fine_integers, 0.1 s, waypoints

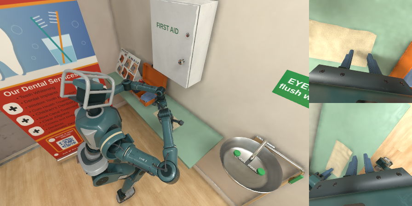R 404 -270 141, 30 1 -95, -68 -70 -22, 20. L 520 -2 34, 0 0 -100, 0 100 0, 41. Base. Camera -4 -684 935, 41 60 -69, 81 -59 -4
40368,-27031,14082,-27588,11475,-4231,1984,51979,-173,3408,-15,-31404,-1,4128,0,0,0

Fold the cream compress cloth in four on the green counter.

40373,-27064,13967,-27591,11478,-4227,1984,51977,-201,1929,-123,-31398,0,4128,-11,10,5
